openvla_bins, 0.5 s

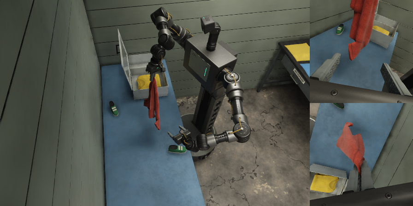R -20 -160 1562, -18 73 66, -67 40 -62, 3. L 140 192 1638, -48 -38 80, 85 -42 31, 85. Base. Camera 1772, 0 -60 -80

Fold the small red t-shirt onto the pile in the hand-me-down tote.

131 124 131 128 107 101 13 118 111 127 133 129 135 186 128 128 128
